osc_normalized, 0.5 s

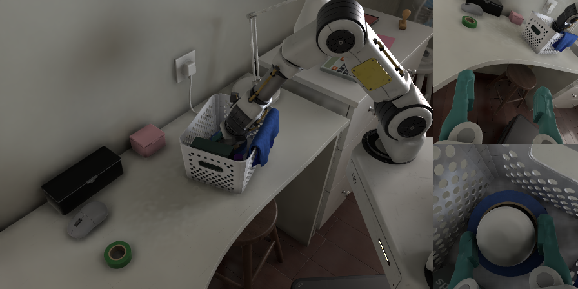R 439 -363 800, 16 -51 -85, -95 -31 0, 72. L 418 264 890, 41 -87 -27, -87 -47 17, 72. Camera 514 505 1572, -3 -73 -68, -100 5 0

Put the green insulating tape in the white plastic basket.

[0.091, 0.120, 0.426, -0.003, -0.028, 0.187, -1.00, -0.002, 0.001, 0.001, 0.000, 0.000, 0.000, -1.00]
